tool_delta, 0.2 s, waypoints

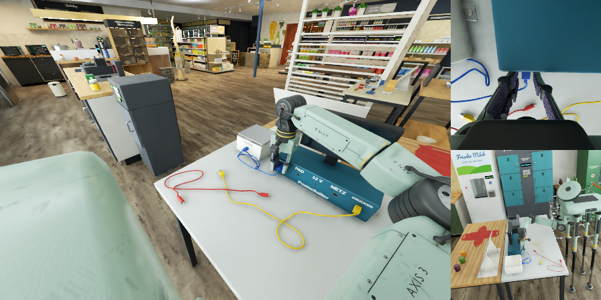R 219 417 470, 6 100 -1, 71 -5 -70, 28. Base. Camera 475, 0 58 82, 100 0 0

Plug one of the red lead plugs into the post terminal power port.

R500500491501499500500
